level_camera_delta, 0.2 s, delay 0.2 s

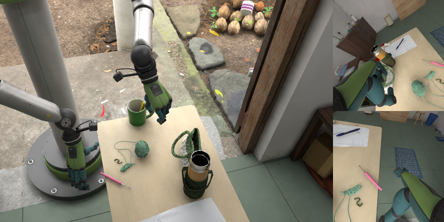R -234 966 590, 38 90 23, -10 29 -95, 96, tips 15 -36 106, 21 130 107, 4 131 108, -12 131 104, -31 125 83. L -12 799 693, -1 100 1, -57 -1 82, 22, tips 17 -21 107, 17 -73 108, 6 -43 74, -9 -40 66, -22 -39 60. Camera 1002, 3 74 67, 100 -4 0

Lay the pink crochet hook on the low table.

R479501512488455513500t500500501i500500500m501500500r500500499l500500501 L500500500500500500501t500500500i500500500m500500500r500500500l500500500
